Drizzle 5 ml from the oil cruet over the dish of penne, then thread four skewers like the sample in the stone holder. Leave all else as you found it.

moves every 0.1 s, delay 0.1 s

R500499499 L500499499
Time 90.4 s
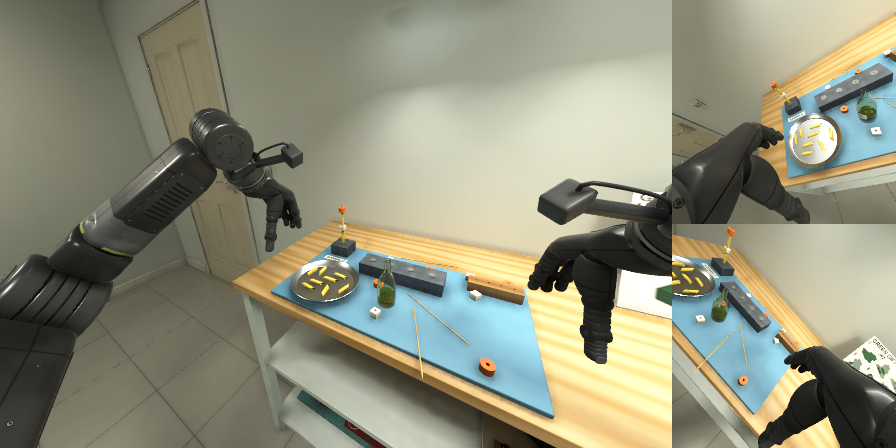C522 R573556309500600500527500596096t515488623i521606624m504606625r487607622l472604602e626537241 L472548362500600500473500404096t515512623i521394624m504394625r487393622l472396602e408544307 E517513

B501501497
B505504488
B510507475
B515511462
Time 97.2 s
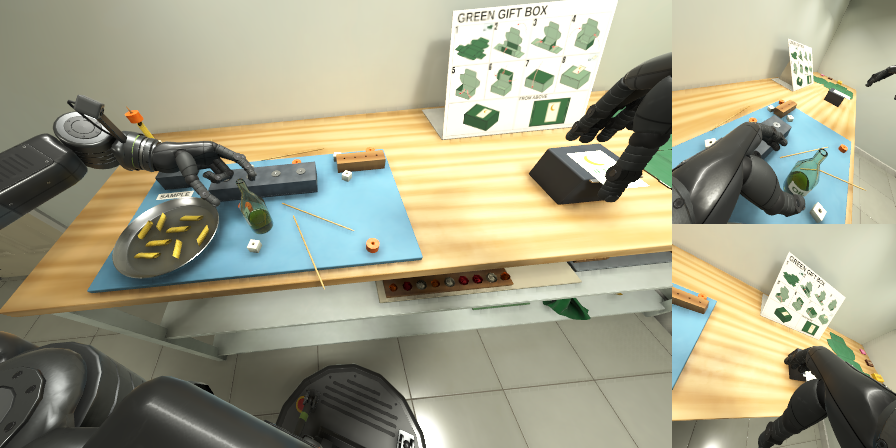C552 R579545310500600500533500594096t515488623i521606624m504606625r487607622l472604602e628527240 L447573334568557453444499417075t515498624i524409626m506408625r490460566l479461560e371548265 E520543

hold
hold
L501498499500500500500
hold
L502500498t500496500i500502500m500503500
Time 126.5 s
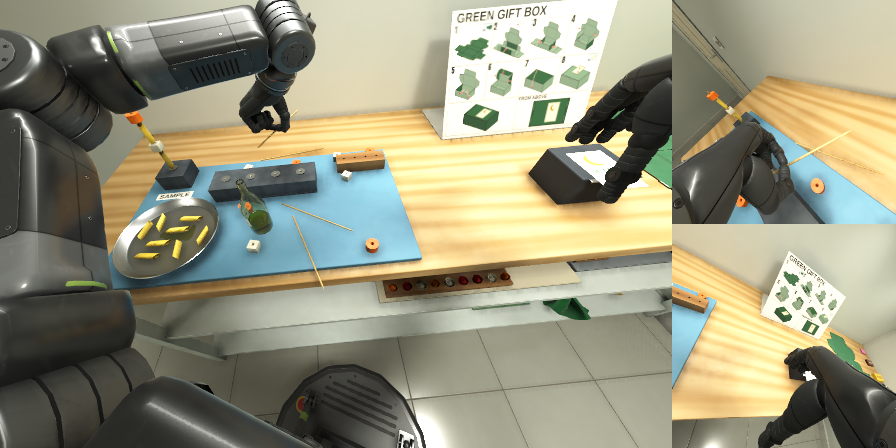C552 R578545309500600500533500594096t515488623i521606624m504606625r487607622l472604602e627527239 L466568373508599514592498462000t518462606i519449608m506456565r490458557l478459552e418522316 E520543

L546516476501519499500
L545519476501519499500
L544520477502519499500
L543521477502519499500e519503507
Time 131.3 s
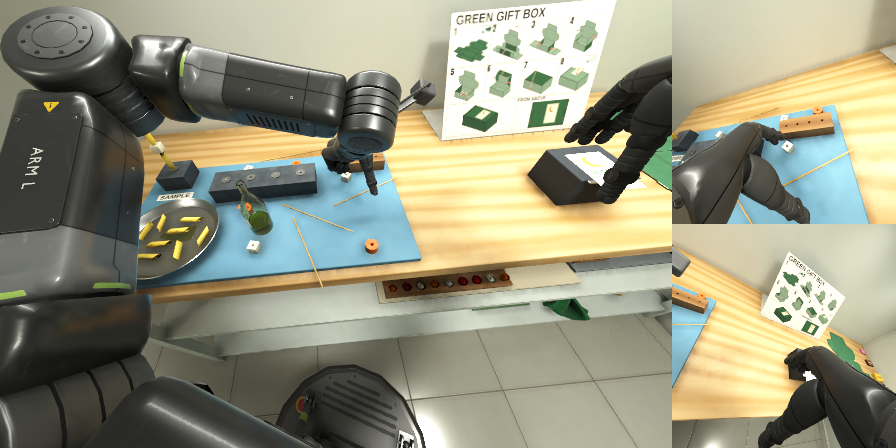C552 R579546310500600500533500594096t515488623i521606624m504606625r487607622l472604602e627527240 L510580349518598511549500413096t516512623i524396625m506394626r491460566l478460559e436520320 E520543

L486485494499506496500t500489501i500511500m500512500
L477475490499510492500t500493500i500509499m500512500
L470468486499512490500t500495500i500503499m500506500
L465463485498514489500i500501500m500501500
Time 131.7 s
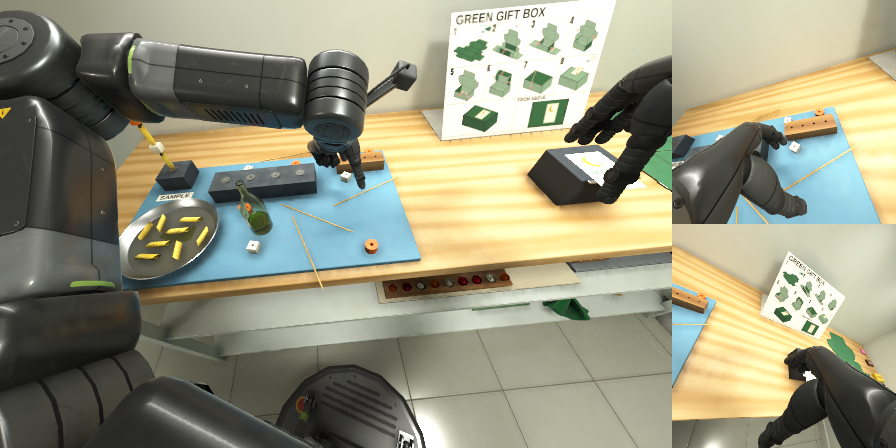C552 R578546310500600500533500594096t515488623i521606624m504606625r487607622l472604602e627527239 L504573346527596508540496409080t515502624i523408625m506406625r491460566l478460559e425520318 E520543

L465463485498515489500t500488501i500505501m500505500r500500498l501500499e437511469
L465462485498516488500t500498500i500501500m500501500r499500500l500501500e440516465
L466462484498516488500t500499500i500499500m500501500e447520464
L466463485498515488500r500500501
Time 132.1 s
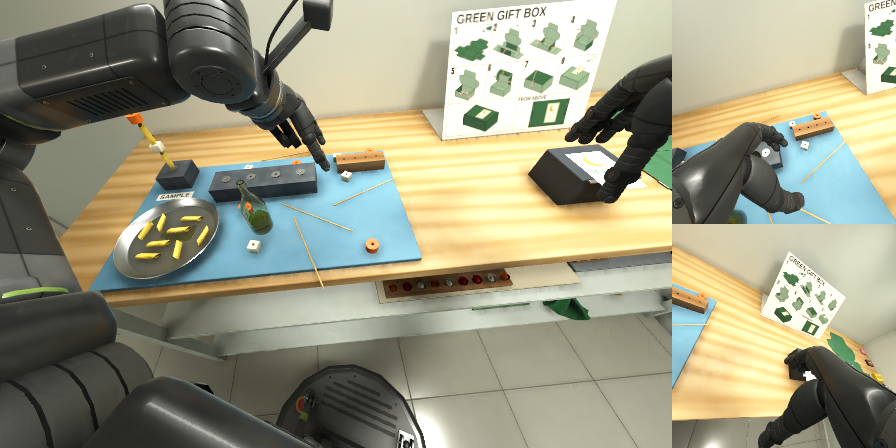C552 R579545310500600500533500594096t515488623i521606624m504606625r487607622l472604602e627527240 L490557339543590498518489402072t515496625i523410625m506409625r490460566l479461559e400524305 E520543

L466465485498515489500i500499500
L466471487498516489500
L466479489498516488500
L467491492499515488500
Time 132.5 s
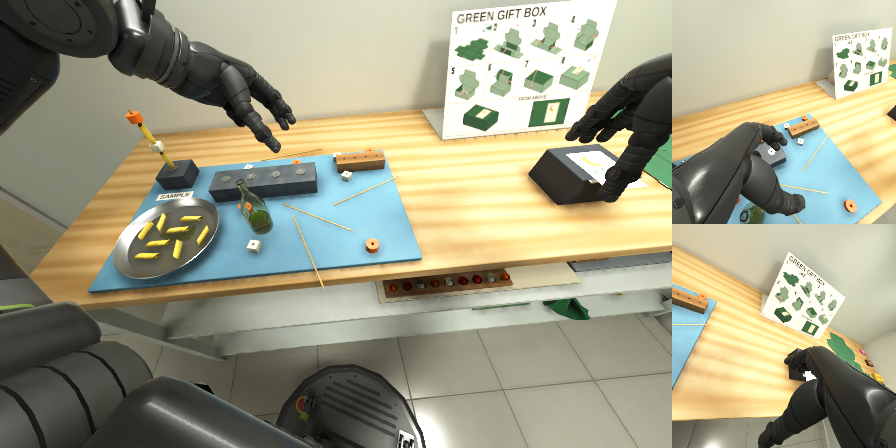C552 R579545310500600500533500594096t515488623i521606624m504606625r487607622l472604602e627527240 L477543333556582485494485401074t515498625i524408625m506408625r490460566l478461559e383534291 E520543

L467501494499515488500
L469514496499516488500
L470525499500515488500
L471537502500514487500
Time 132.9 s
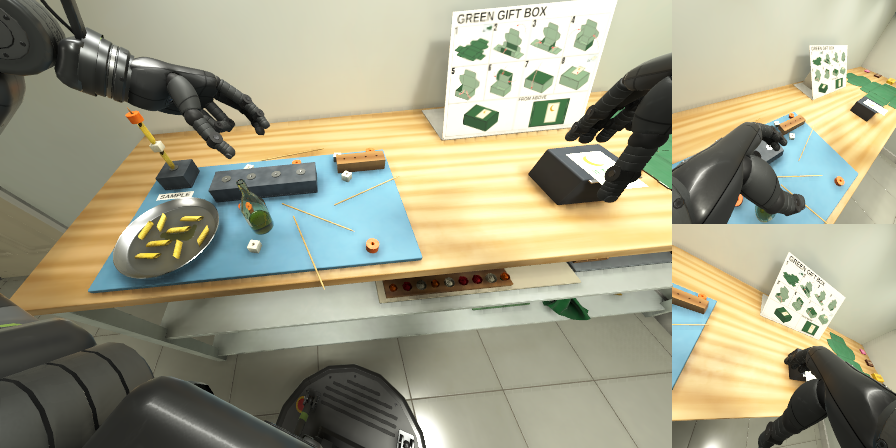C552 R579545310500600500533500594096t515488623i521606624m504606625r487607622l472604602e627527240 L464546331564570470470487405074t515498625i524408625m506408625r490460566l478461559e375547278 E520543

L472545505500514487500
L474548506501513488500
L477546506501512490500e498509489
L481539505501510492500e501507496
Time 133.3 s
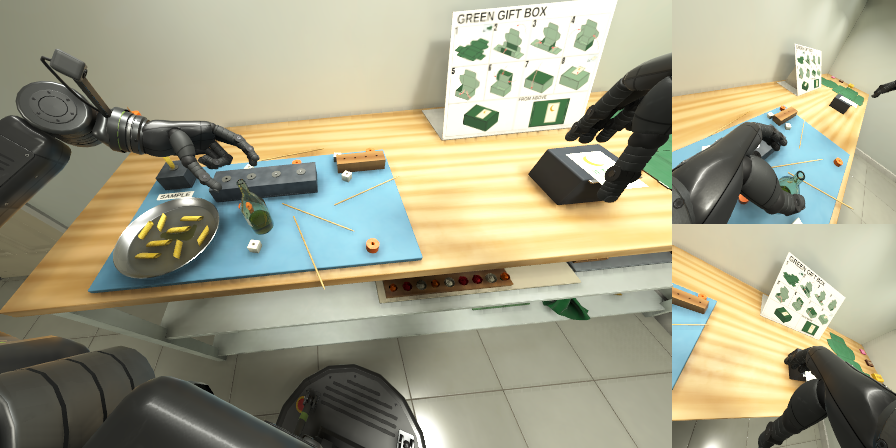C552 R579545310500600500533500594096t515488623i521606624m504606625r487607622l472604602e628527240 L452564332570558458451495413074t515498625i524408625m506408625r490460566l478461559e371555266 E520543

L486529503501507494500
L492515501501504496500
hold
hold
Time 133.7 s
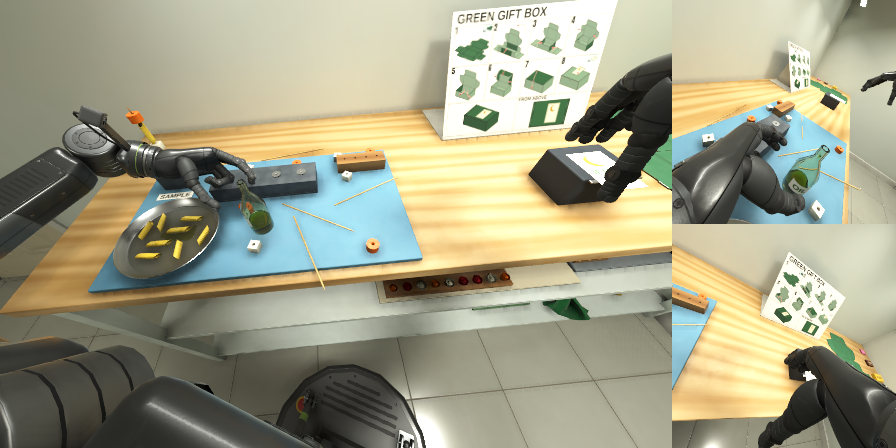C552 R579545310500600500533500594096t515488623i521606624m504606625r487607622l472604602e628527240 L447575334570552452443500418074t515498625i524408625m506408625r490460566l478461559e371556265 E520543

hold
L501499499
L503500498t500497500i500504500m500504500
L508504494501501501500t500496500i500505500m500505500
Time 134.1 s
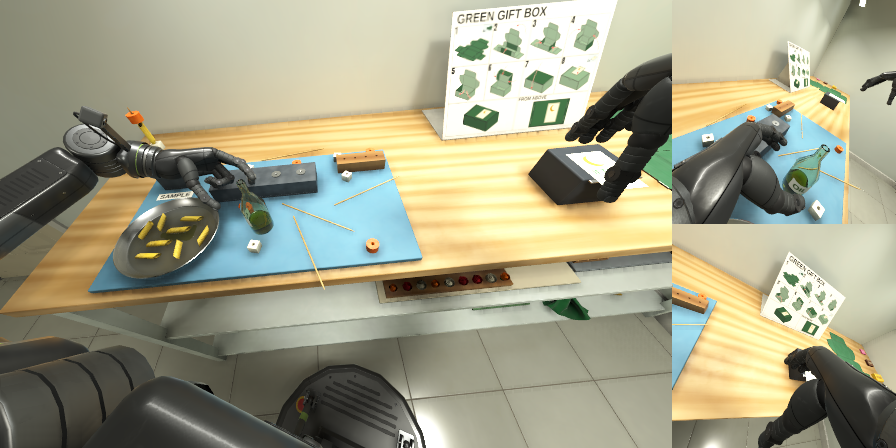C552 R579545310500600500533500594096t515488623i521606624m504606625r487607622l472604602e628527240 L447575334570553452443500418074t515498625i524408625m506408625r490460566l478461559e371556265 E520543

L514509490t500496500i500505500m500505500
L519513486t500496500i500505500m500505500
L521514485t500496500i500505500m500505500
L518512487t500496500i500505500m500505500
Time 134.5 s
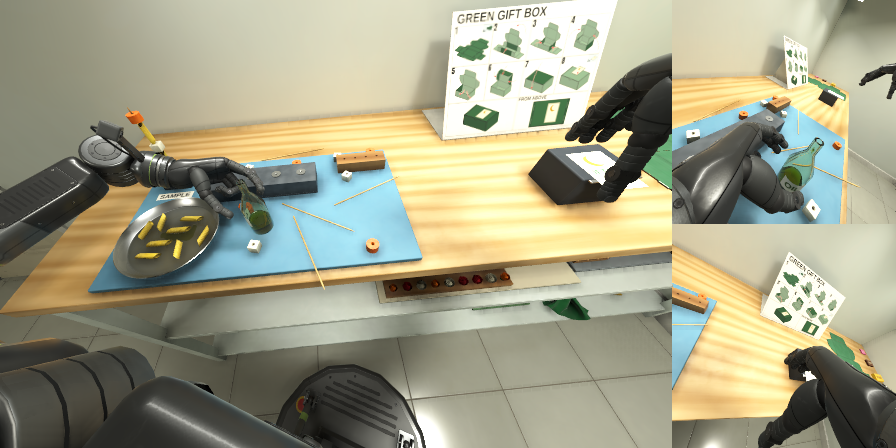C552 R579545310500600500533500594096t515488623i521606624m504606625r487607622l472604602e627527240 L453579329569553451442500418063t515493625i523415625m506415625r490460566l478461559e370557265 E520543

L513508490t500496500i500505500m500505500
Lt500496500i500505500m500505500
L502500498t500496500i500505500m500505500
Lt500496500i500505500m500505500
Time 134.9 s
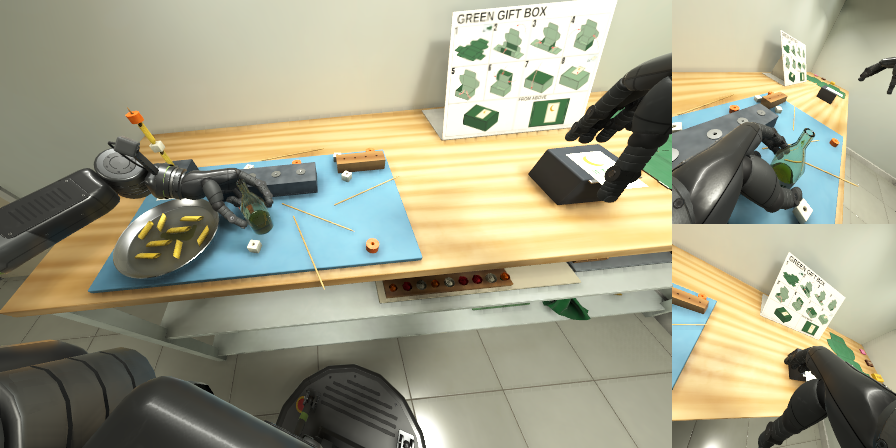C552 R579545310500600500533500594096t515488623i521606624m504606625r487607622l472604602e627527240 L457582326569553451442500418052t515488625i523421625m506421625r490460566l478461559e370557264 E520543

L501499499t500496500i500505500m500505500
Lt500496500i500505500m500505500
Lt500496500i500505500m500499500
Lt500497500i500501500m500501500
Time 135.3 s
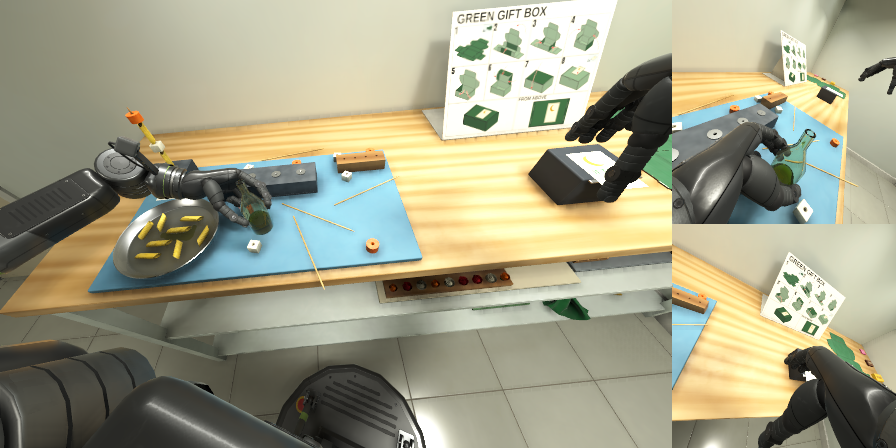C552 R579545310500600500533500594096t515488623i521606624m504606625r487607622l472604602e627527240 L457582326569553451443500418044t515485625i524427625m506426626r490460566l478461559e370557264 E520543

Lt500489498i500503499m500505498r500500498l501499499
Lt501481496i499508498m500510497r500500497l501499497
Lt501478496i499511498m500511497
Lt502478496i499512498m500512497r500500497l501500497
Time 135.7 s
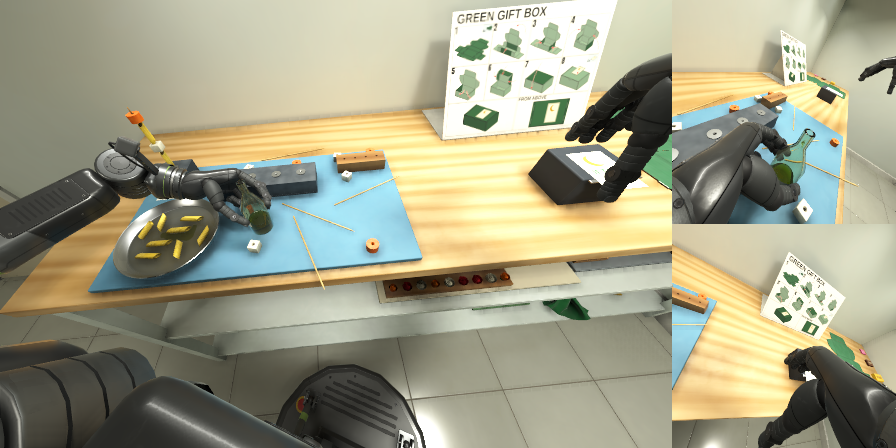C552 R579545310500600500533500594096t515488623i521606624m504606625r487607622l472604602e627527240 L457582326569553451442500418041t515483624i524427625m506426625r490460564l479460557e370557264 E520543

Lr500500497
Ll500500498
Lr500500497l500500498
hold
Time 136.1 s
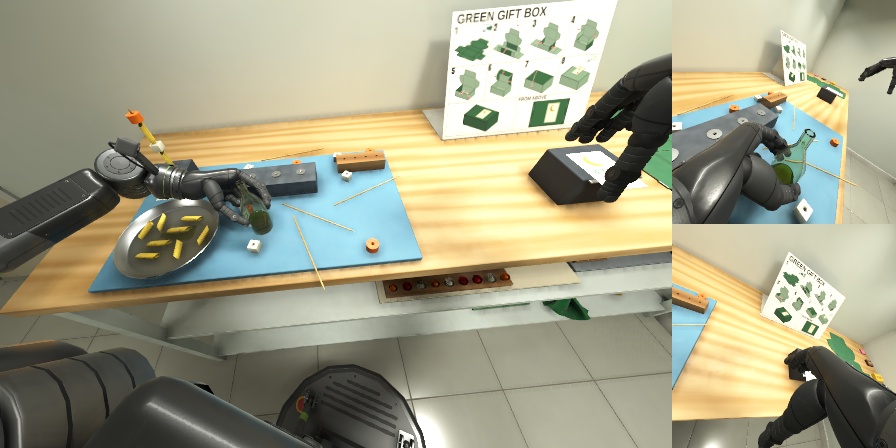C552 R579545310500600500533500594096t515488623i521606624m504606625r487607622l472604602e627527240 L457582326569553451443500418041t515483624i524428625m506426625r491460561l479460555e370557264 E520543

L500495499r500500497l500499498
L500485499
L498475498502502501500
L491472497506506503500t502477495r499499499l500499499
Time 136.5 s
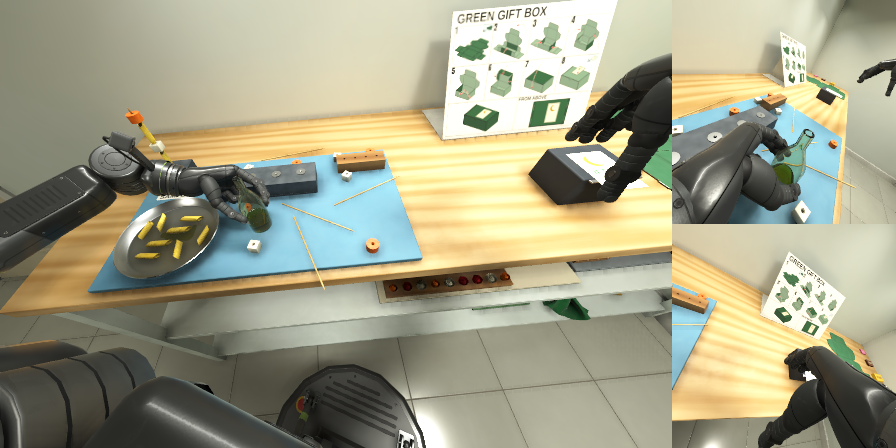C552 R579545310500600500533500594096t515488623i521606624m504606625r487607622l472604602e628527240 L457579326569554451442500418041t515483624i524428625m506426625r491460558l479459552e370557263 E520543

L484476496509509505500
L480482494511512507500
L480486493512513507500r500499499l500499499
L479488494513514507500
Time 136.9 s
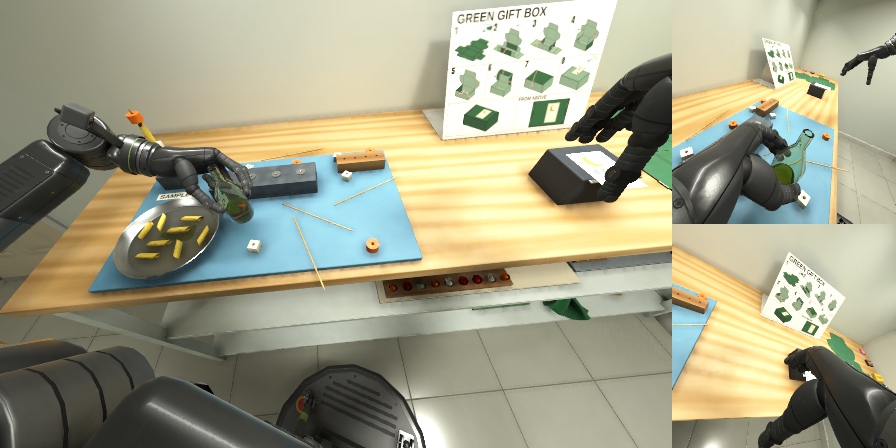C552 R579545310500600500533500594096t515488623i521606624m504606625r487607622l472604602e628527240 L450571325557565451431505427041t515483624i524428625m506426625r490459557l478459552e370556264 E520543

L479489494513514507500
L480490495513514507500r500498499
L480491496513514507500
L481492497513513508500
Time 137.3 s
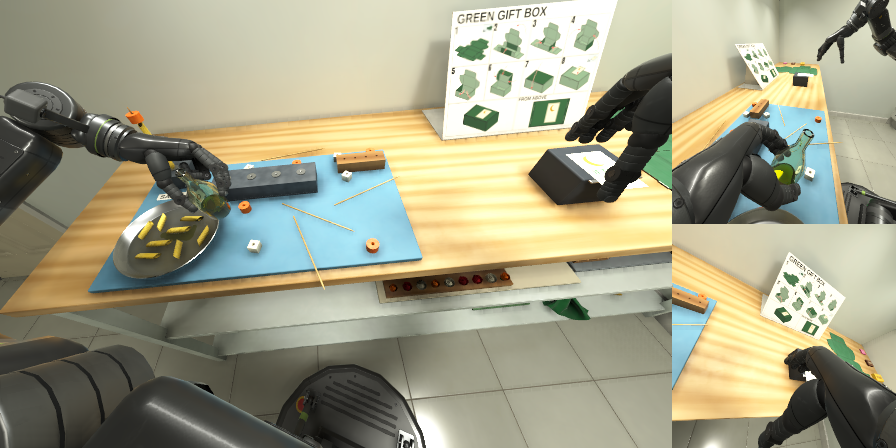C552 R579545310500600500533500594096t515488623i521606624m504606625r487607622l472604602e628527240 L440568323541579455418510444041t515483624i524428625m506426625r490457556l478458551e371556265 E520543

L482493499512513508500
L483495501512513507500
L483496503513514507500
L483498505513514507500
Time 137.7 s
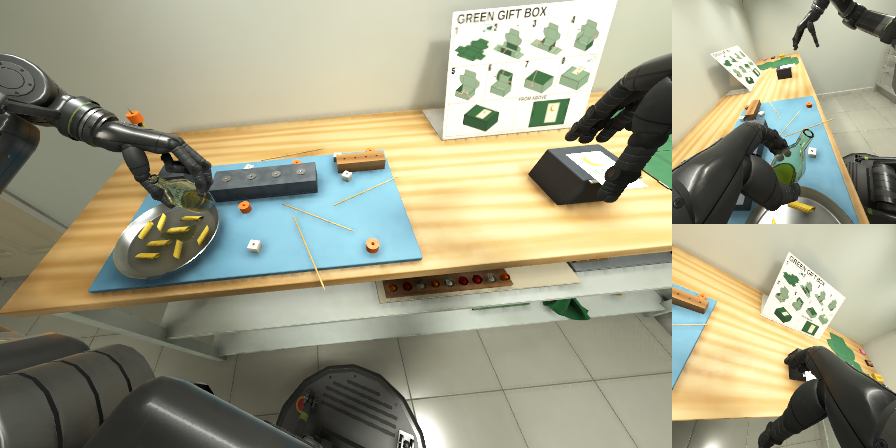C552 R579545310500600500533500594096t515488623i521606624m504606625r487607622l472604602e628527240 L431566323524590464408509462041t515483624i524428625m506426625r490457556l478458551e371554267 E520543

L485500507512513507500
L485502510513513508500
L486503511513513508500
L486504513513514508500
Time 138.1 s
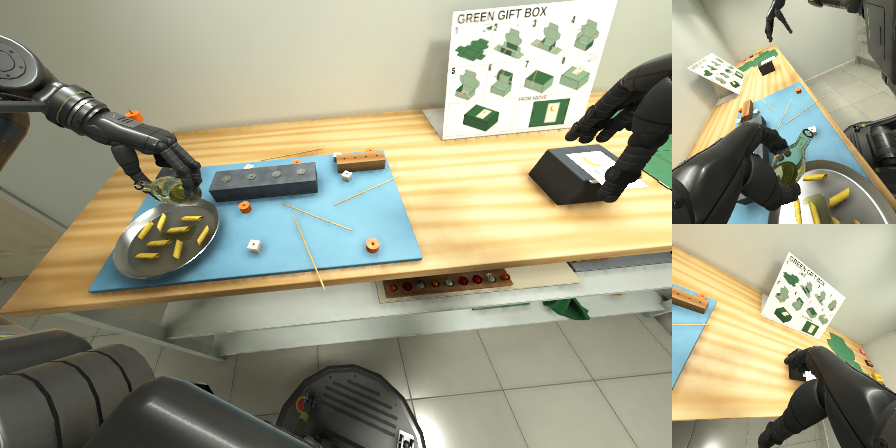C552 R579545310500600500533500594096t515488623i521606624m504606625r487607622l472604602e628527240 L424567328508597478402504482041t515483624i524428625m506426625r490457556l478458551e372552271 E520543

L487506514513514507500
L487506515513513507500
L487506514512513507500
L487506514512512507500
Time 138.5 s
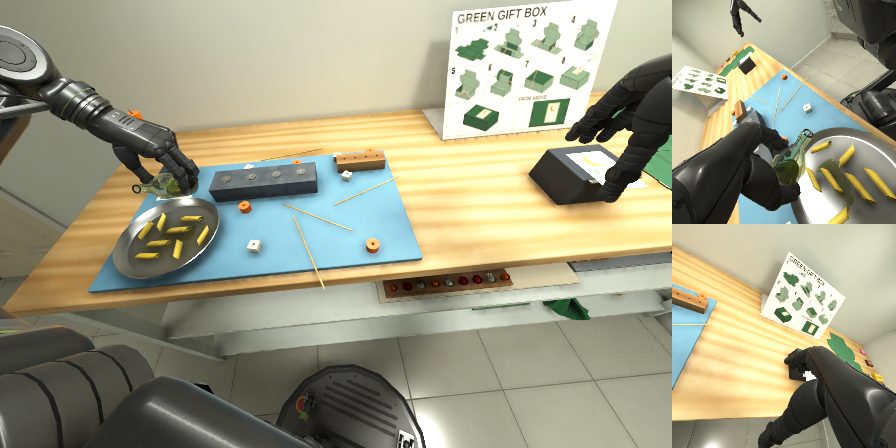C552 R579545310500600500533500594096t515488623i521606624m504606625r487607622l472604602e628527240 L417570335495600496400495502041t515483624i524428625m506426625r490457556l478458551e373550274 E520543

L489506513511511507500
L491504510509509505500
L494502507506506503500
L497500503504503502500
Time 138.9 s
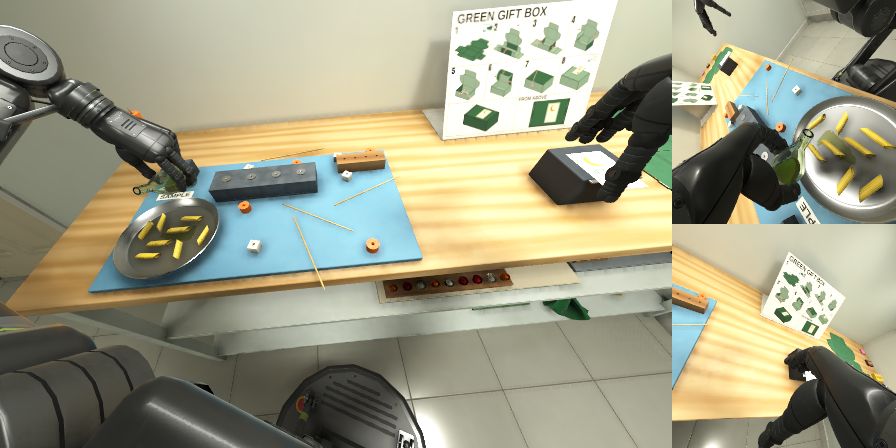C552 R579545310500600500533500594096t515488623i521606624m504606625r487607622l472604602e628527240 L412573340488599511402486515041t515483624i524428625m506426625r490457556l478458551e374550275 E520543

hold
L501498498
hold
hold
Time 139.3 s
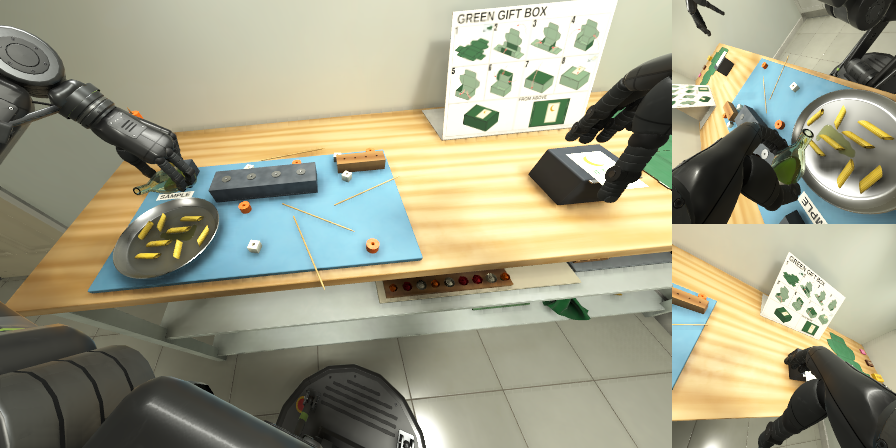C552 R579545310500600500533500594096t515488623i521606624m504606625r487607622l472604602e628527240 L412574341486598514403484517041t515483624i524428625m506426625r490457556l478458551e374550275 E520543

hold
hold
L502498498
hold
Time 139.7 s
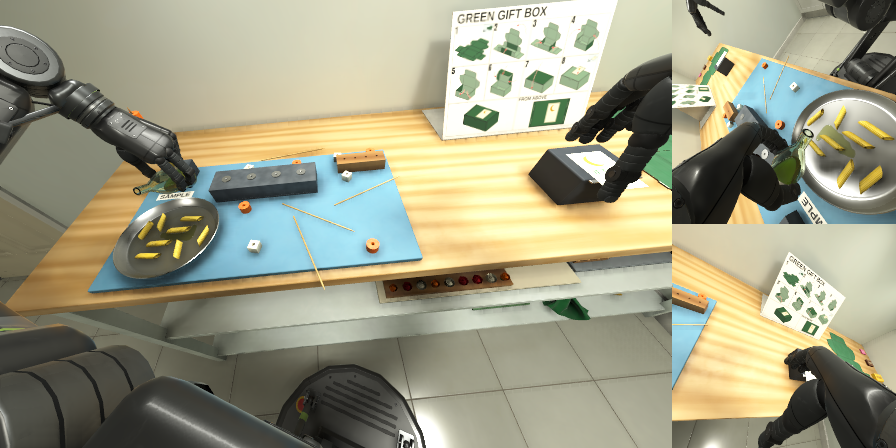C552 R579545310500600500533500594096t515488623i521606624m504606625r487607622l472604602e628527240 L412574341486598514403484516041t515483624i524428625m506426625r490457556l478458551e374550275 E520543

hold
hold
hold
hold
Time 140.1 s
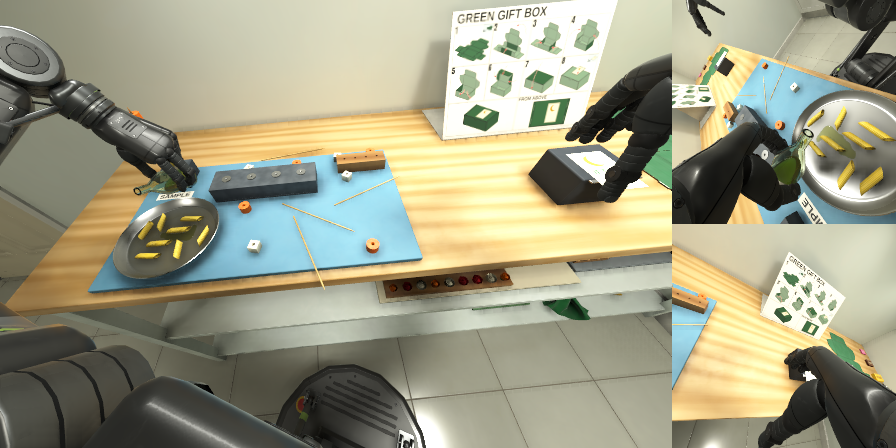C552 R579545310500600500533500594096t515488623i521606624m504606625r487607622l472604602e628527240 L412574341486598514403484516041t515483624i524428625m506426625r490457556l478458551e374550275 E520543

hold
L500498498506500499500
L499498497512500499500
Re501500500 L498498496516500498500e493517479
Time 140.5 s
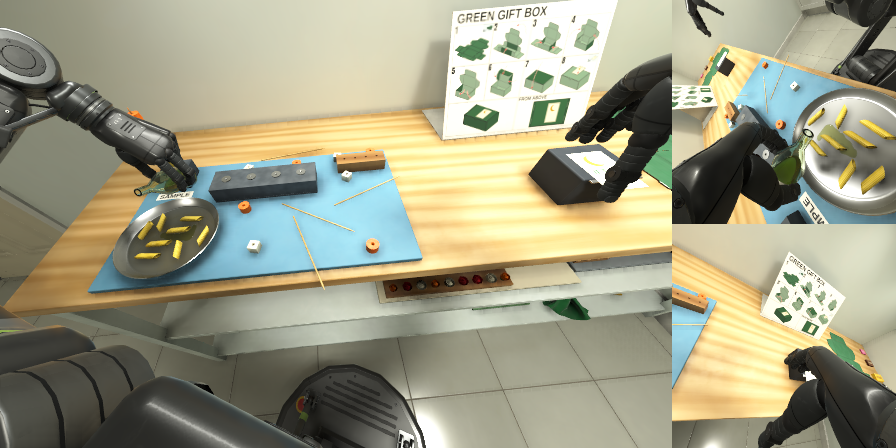C552 R579545310500600500533500594096t515488623i521606624m504606625r487607622l472604602e628527239 L412574341487597519403484516041t515483624i524428625m506426625r490457556l478458551e373550274 E520543

L499498496516500498500e495518479
L499499497516500498500e495517478
L499499498515500499500
L498499497515500499500
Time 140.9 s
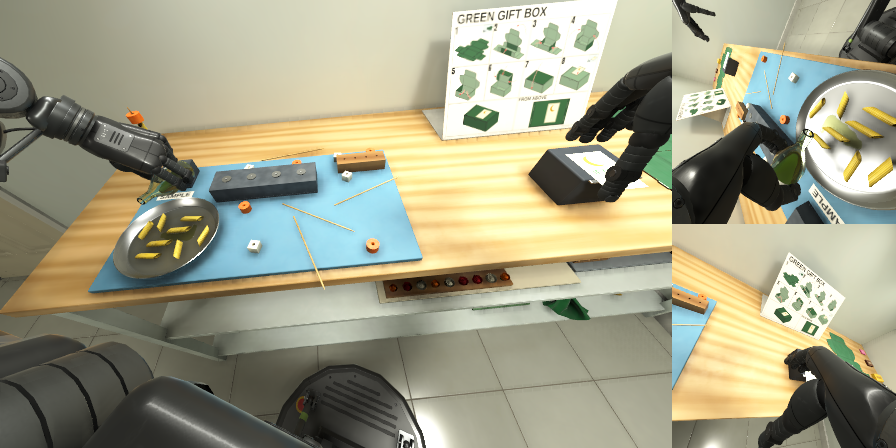C552 R579545310500600500533500594096t515488623i521606624m504606625r487607622l472604602e628526239 L411574341489591541402483512041t516483624i524428625m506426625r490457556l478458551e371557265 E520543

L499499497516501498500
L499499497518501498500e500524476
L500500497519500498500
L503500497520500498500
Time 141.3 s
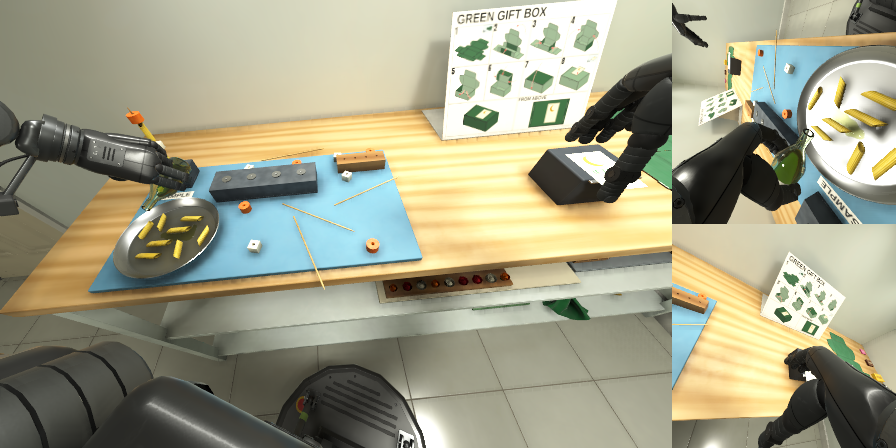C552 R579545310500600500533500594096t515488623i521606624m504606625r487607622l472604602e628526240 L411573341491579561402483508041t516483624i524428625m506426625r490457556l478458551e370565255 E520543

L506500496517500498500
L508499498504500500500
L508498500489500501500
L505497502481500502500
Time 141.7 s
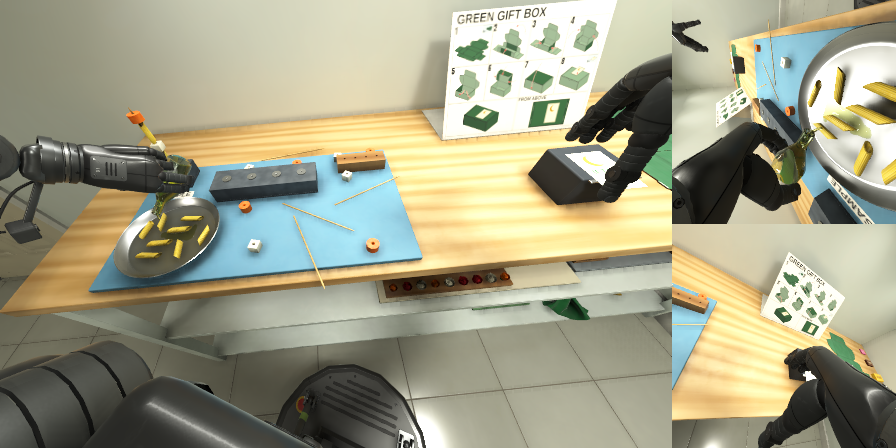C552 R579545310500600500533500594096t515488623i521606624m504606625r487607622l472604602e628526240 L413573341492569572402483506041t516483624i524428625m506426625r490457556l478458551e371572248 E520543

L503497502480500502500
L501496502481500502500
L501496501483500502500
L501497500489500501500t502477495m499510497
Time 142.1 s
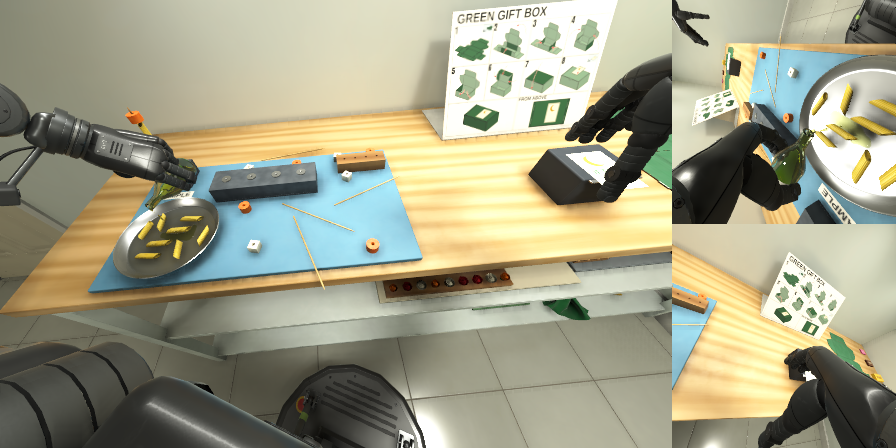C552 R579545310500600500533500594096t515488623i521606624m504606625r487607622l472604602e628526239 L413573341490586550402483511041t516483624i524428625m506426625r490457556l478458551e370561258 E520543

hold
hold
hold
L502499500496499501500
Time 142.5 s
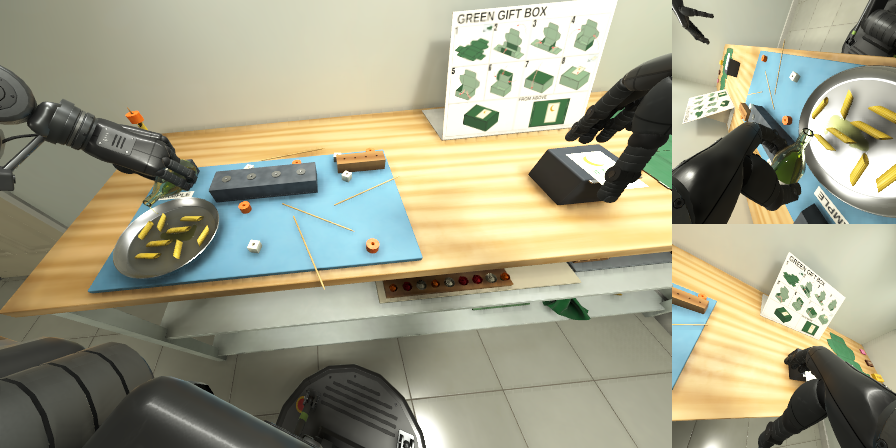C552 R579545310500600500533500594096t515488623i521606624m504606625r487607622l472604602e628526240 L413573341490589544402483512041t516483624i524428625m506426625r490457556l478458551e370558263 E520543

L503499500491499502500
L506498501487500502500
L508497501484500501500
L510496500482499500500
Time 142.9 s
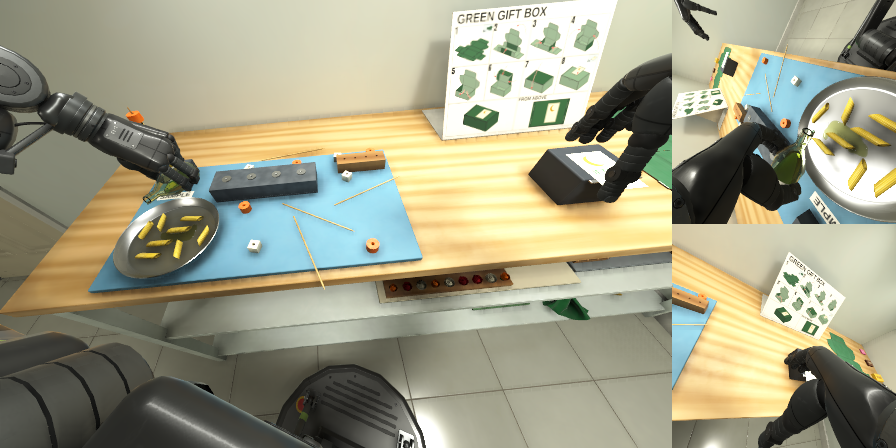C552 R579545310500600500533500594096t515488623i521606624m504606625r487607622l472604602e628526239 L415573341488594531402483514041t516483624i524428625m506426625r490457556l478458551e371555267 E520543

L513496497482497498500
L516495493484494494500
L518493490487492491500
L519492488488490489500
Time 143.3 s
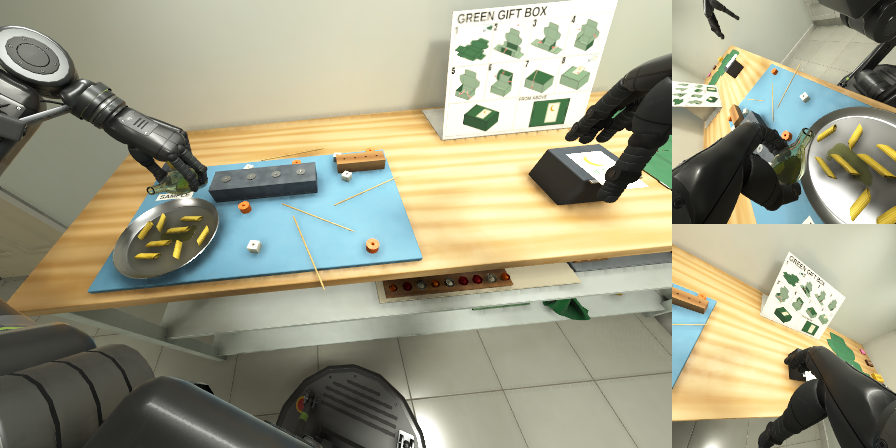C552 R579545310500600500533500594096t515488623i521606624m504606625r487607622l472604602e627526239 L421572339493600506401492511041t516483624i524428625m506426625r490457556l478458551e374549276 E520543

L520492487488490489500t500478495m500510498
L520493488488490489500
L519494488489489489500
L518495490489488490500
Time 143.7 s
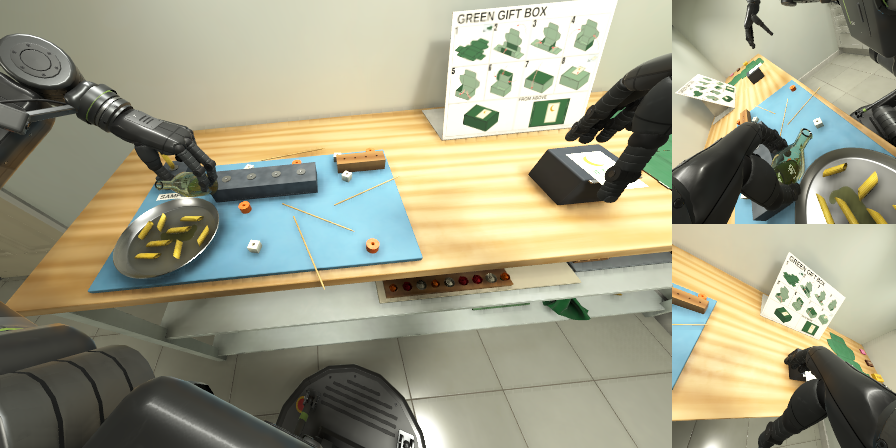C552 R579545310500600500533500594096t515488623i521606624m504606625r487607622l472604602e628526239 L429570334509599489400509496041t515483624i524428625m506426626r490457556l478458551e374550275 E520543

L517496491488488491500
L517497492487488492500
L517499494487488493500
L516500495487488494500
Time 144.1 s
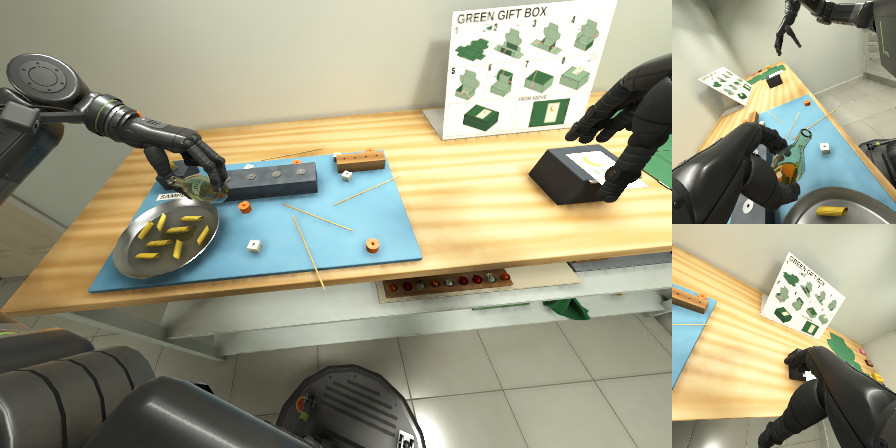C552 R579545310500600500533500594096t515488623i521606624m504606625r487607622l472604602e628526239 L437569330525593474405519476041t515483624i524428625m506426626r490457556l478458551e373551272 E520543

L515501497487487494500
L514502497487487495500
L513502497487487496500
L513502497486487496500e500506495
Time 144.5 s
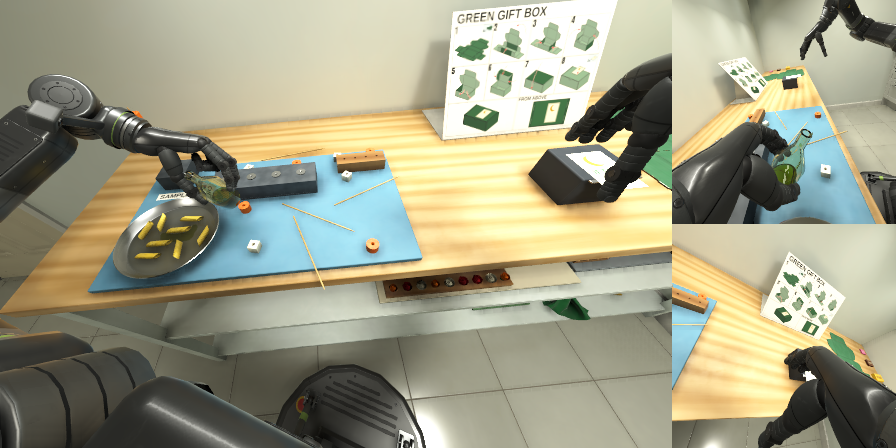C552 R579545310500600500533500594096t515488623i521606624m504606625r487607622l472604602e628526239 L443570329538585463413519456041t515483624i524428625m506426626r490457556l478458551e372552270 E520543

L514502498487487496500e500506495
L514503498487487496500e499505494
L513502497487487496500e499504492
L513503496486487496500
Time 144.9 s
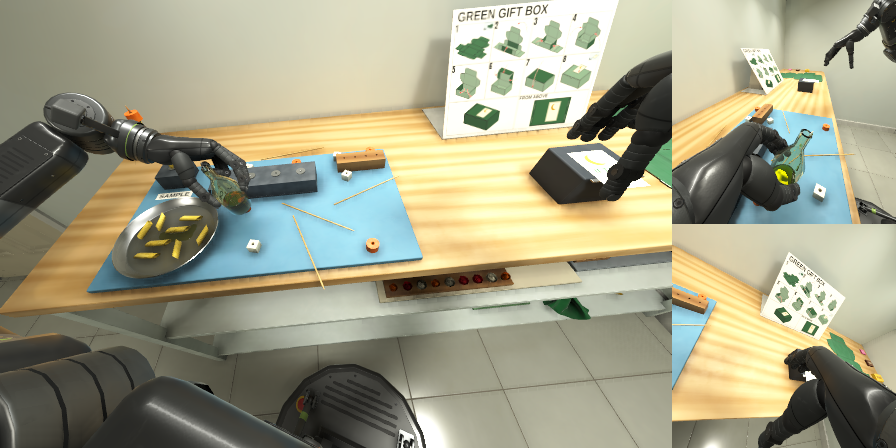C552 R578545310500600500533500594096t515488623i521606624m504606625r487607622l472604602e627526239 L449571328550574455424514437041t515483624i524428625m506426626r490457556l478458551e371554268 E520543

L513503497487487496500
L513504497487487496500t503478495i498511497
L513505497488488496500
L509515497491491498500
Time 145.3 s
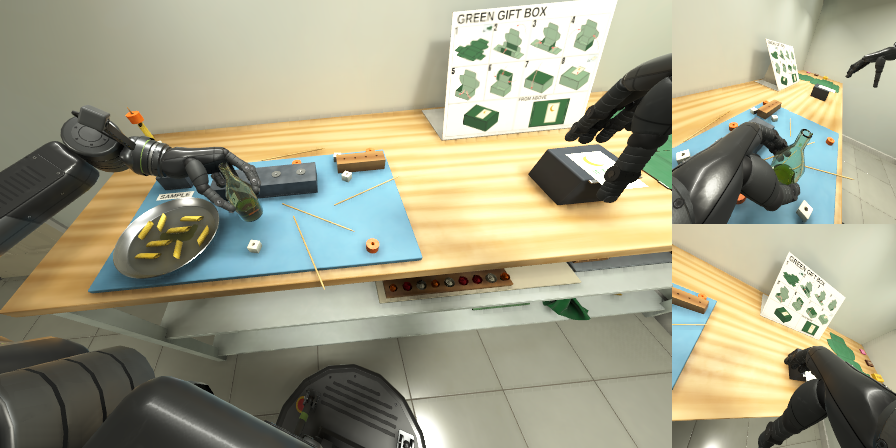C552 R579545310500600500533500594096t515488623i521606624m504606625r487607622l472604602e627526240 L455573327563561453438504422041t515483624i523428625m506426626r490457556l478458551e371556265 E520543

L505523498495495499500
L502523499
L501517499
L501509499
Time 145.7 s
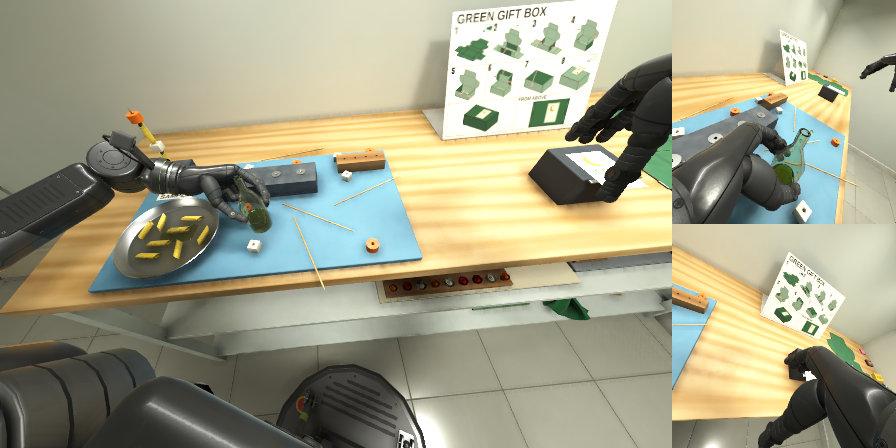C552 R579545310500600500533500594096t515488623i521606624m504606625r487607622l472604602e628526240 L457581327567557453443500418041t515483624i523428625m506426626r490457556l478458551e370556263 E520543

hold
hold
hold
Lt500478496m500510497
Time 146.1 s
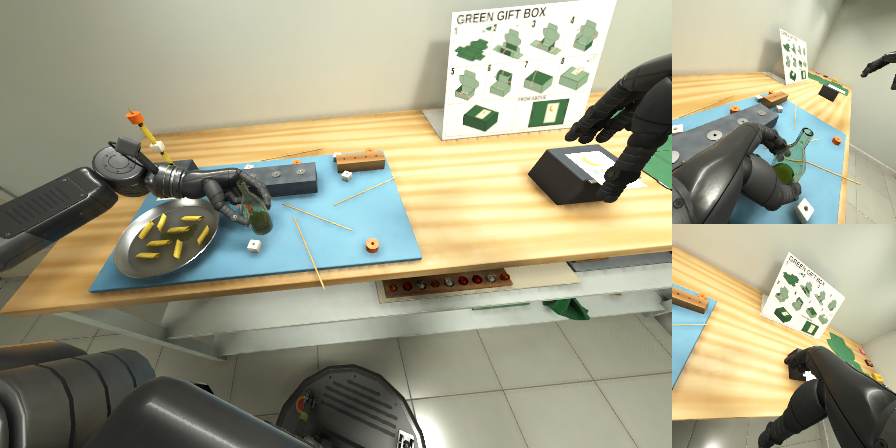C552 R579545310500600500533500594096t515488623i521606624m504606625r487607622l472604602e627526240 L457583327568557453443500418041t517483624i523428625m506426626r490457556l478458551e370556264 E520543

Ri499500500m500493500r500499500
Ri497500500m500467494r500480501l501492504
Ri495500500m501445473r501448487l503463506
Ri495500500m502449457r502437457l507439486
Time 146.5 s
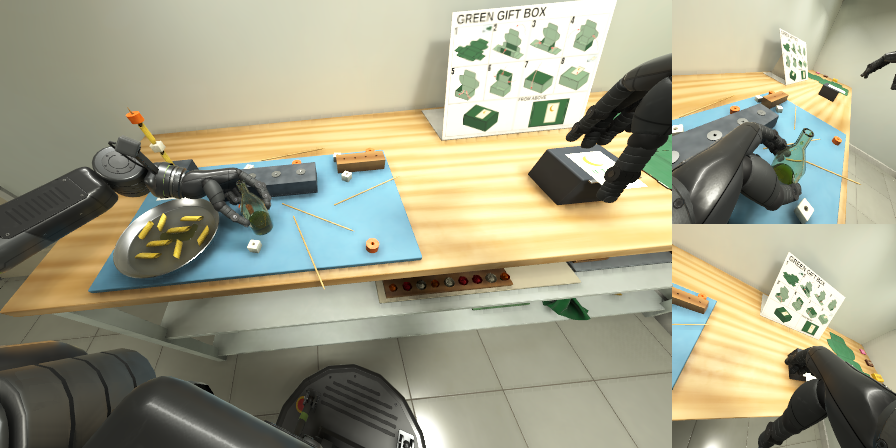C552 R579545310500600500533500594092t515488623i519606624m504584623r487594623l472599605e627526240 L457583327567557453443500418041t516483625i523428625m506427625r490457556l478458551e370556264 E520543

Rm502472461r502458447l506447460 Lt499477495
Rm501491478r502486461l505473456
Rm500497492r501499487l501496474
Rm500500494r500500498l500500491
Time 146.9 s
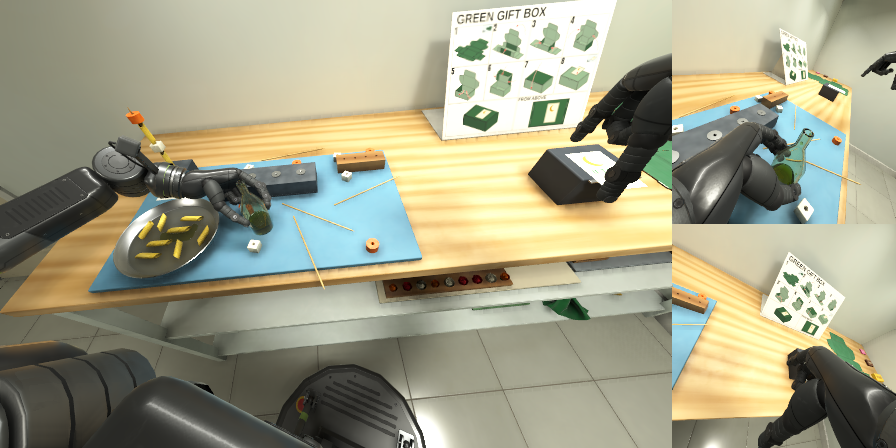C552 R579545310500600500533500594071t515488623i515605624m506543579r490540570l479538567e627526240 L457583327567557453443500418041t516483625i523428625m506427625r490457556l478458551e370556264 E520543

Rr500500498
Rr500501497l500500498
R500500500500500501500r500500498l500500498
R499500499500501502500r500500498
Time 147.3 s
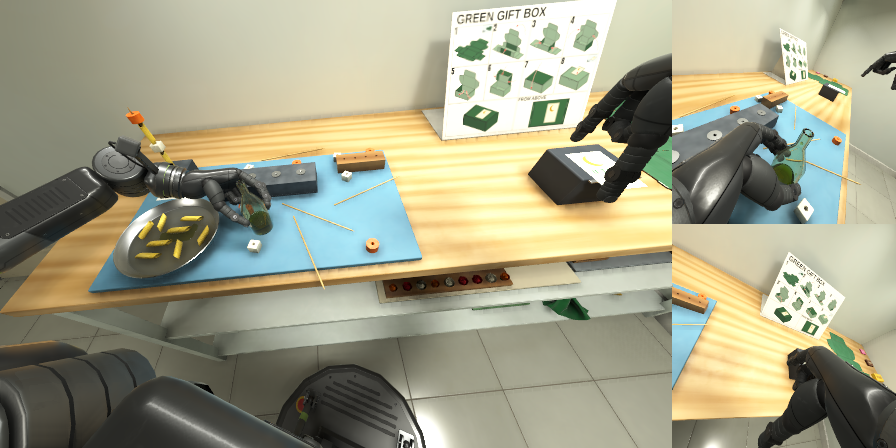C552 R579545310500600500533500594072t515488623i515605624m506544574r490540567l479539562e627526240 L457583327567557453443500418041t516483625i523428625m506427625r490457556l478458551e370556264 E520543

R497501499500502504500r500500499l500500498
R495501499501502505500
R493502499501503507500
R491502499500504509500
